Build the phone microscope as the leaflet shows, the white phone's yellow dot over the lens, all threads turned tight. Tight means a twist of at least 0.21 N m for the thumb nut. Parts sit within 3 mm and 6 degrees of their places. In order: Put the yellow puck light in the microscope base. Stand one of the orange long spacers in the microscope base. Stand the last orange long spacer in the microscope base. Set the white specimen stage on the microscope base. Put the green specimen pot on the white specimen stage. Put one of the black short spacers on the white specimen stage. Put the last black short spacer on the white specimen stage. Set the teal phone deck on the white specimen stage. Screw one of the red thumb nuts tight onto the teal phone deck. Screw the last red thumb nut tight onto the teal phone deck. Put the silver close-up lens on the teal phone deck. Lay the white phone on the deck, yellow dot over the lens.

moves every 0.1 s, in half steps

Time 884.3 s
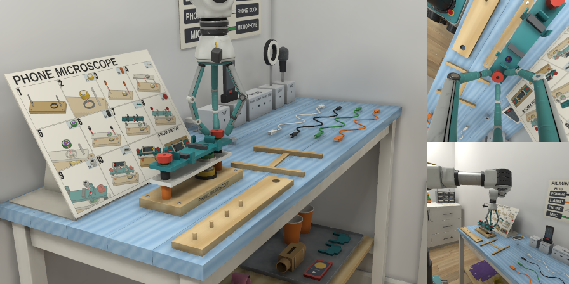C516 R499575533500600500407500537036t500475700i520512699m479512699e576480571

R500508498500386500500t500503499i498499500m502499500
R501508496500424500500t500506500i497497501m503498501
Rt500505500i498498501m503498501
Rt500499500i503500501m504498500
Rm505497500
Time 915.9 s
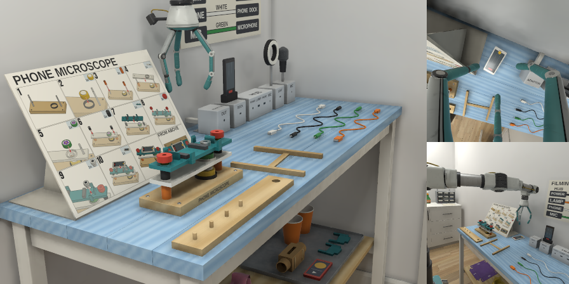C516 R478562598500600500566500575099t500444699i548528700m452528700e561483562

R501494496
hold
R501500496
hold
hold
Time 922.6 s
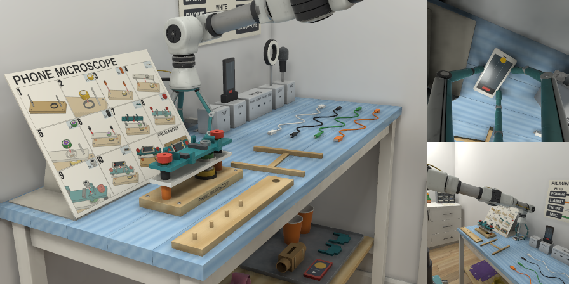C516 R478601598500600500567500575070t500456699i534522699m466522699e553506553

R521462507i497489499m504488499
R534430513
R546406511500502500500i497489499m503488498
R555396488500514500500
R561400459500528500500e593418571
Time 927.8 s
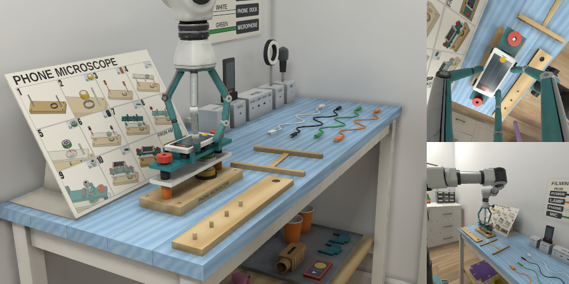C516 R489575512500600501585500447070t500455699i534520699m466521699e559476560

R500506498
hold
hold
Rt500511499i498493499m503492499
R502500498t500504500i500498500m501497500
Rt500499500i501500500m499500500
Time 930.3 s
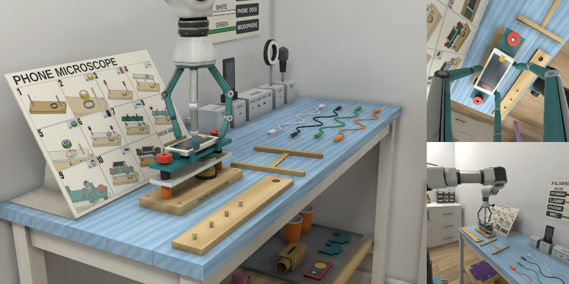C516 R489572512500600501584500446092t500451699i551527699m456524699e559475560

R537398474t500484501i509507500m486509500
R551396464t500483500i504506500m489508500
R559408461t500488500e529446508
R555420464i501502501
R542440471m499501500
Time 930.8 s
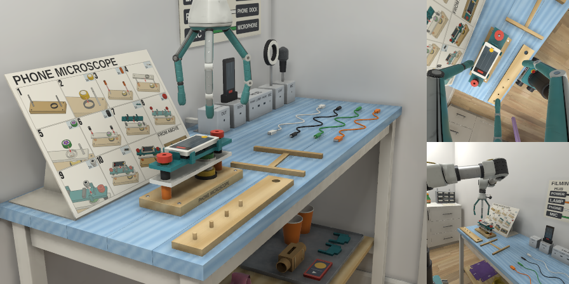C516 R498554506499600501584501447129t500429699i562536699m438535699e565464562

R531458477
hold
R511490490
R503498495
hold
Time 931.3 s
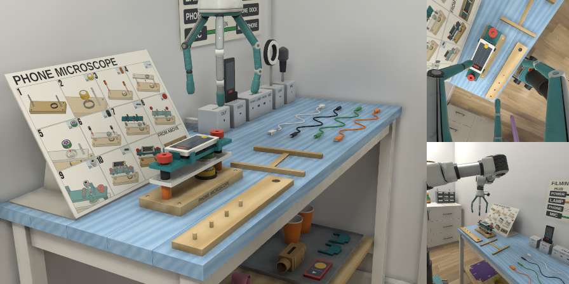C516 R502549504500600501585500447130t500429699i562536700m438535699e566461562

hold
hold
hold
hold
hold
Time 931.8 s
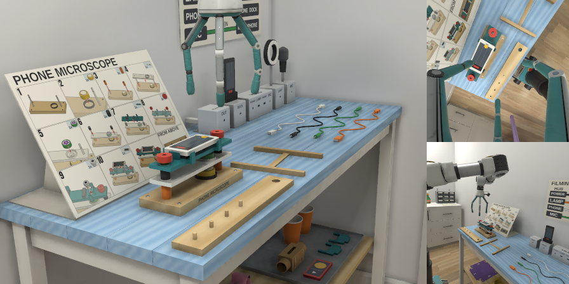C516 R502550504500600501584500447130t500429699i562536700m438535699e566461562

hold
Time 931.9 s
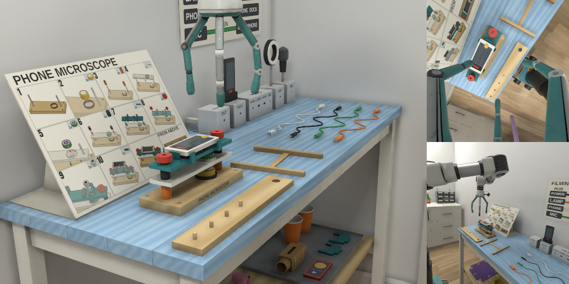C516 R502550504500600501584500447130t500429699i562536700m438535699e566461562

R501498496
done
